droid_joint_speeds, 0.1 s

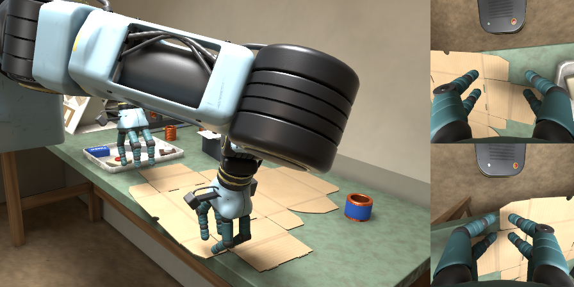R joints 78 66 -108 124 76 -56 -29, 358 -181 43, 1 26 -97, 2 97 26, 20, tips 19 -18 131, 19 17 131, -19 17 131, -19 -17 131. L joints 60 69 -82 124 -101 67 142, 368 191 69, 0 -26 -97, 3 96 -26, 74, tips 19 44 131, 19 -46 131, -19 -46 131, -19 46 131. Torso joints 758. Base. Camera -54 -715 454, 56 76 -32, 81 -58 4

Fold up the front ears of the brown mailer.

[0.00, 0.00, 0.00, 0.00, 0.00, 0.00, 0.00, 0.82, 0.000, 0.000, 0.000, 0.000, 0.000, 0.000, 0.000, 0.000, 0.000, 0.000, 0.000, 0.000, -0.08, -0.07, -0.05, -0.12, -0.09, -0.09, -0.04, 0.52, 0.000, -0.032, 0.002, 0.000, 0.021, 0.001, 0.000, 0.021, 0.001, 0.000, -0.021, 0.001, 0.000, 0.000, 0.000, 0.00]
